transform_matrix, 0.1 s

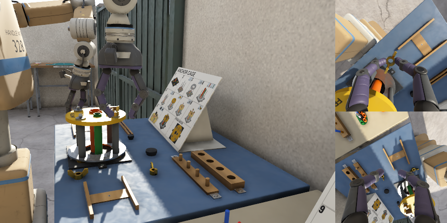R 306 -300 222, 0 1 -100, -87 50 0, 32, tips 0 -25 146, 0 24 147. L 246 156 113, -19 17 -97, 65 76 1, 16, tips 0 15 146, 0 -17 146. Base. Camera 163 -864 367, 40 88 -24, 91 -41 3
right matrix: -0.499 -0.867 0.003 0.306 -0.867 0.499 0.006 -0.300 -0.006 0.000 -1.000 0.222; gripper: 0.032; thumb: 0.000 -0.025 0.146; index: 0.000 0.024 0.147
left matrix: -0.740 0.646 -0.186 0.246 0.625 0.763 0.165 0.156 0.249 0.006 -0.969 0.113; gripper: 0.016; thumb: 0.000 0.015 0.146; index: 0.000 -0.017 0.146
base: 0.000 0.000 0.000

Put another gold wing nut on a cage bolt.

right matrix: -0.499 -0.867 0.003 0.307 -0.867 0.499 0.006 -0.300 -0.006 0.000 -1.000 0.221
left matrix: -0.892 0.387 -0.236 0.231 0.374 0.922 0.099 0.120 0.255 0.000 -0.967 0.156; gripper: 0.001; thumb: 0.000 0.000 0.139; index: 0.000 0.005 0.136
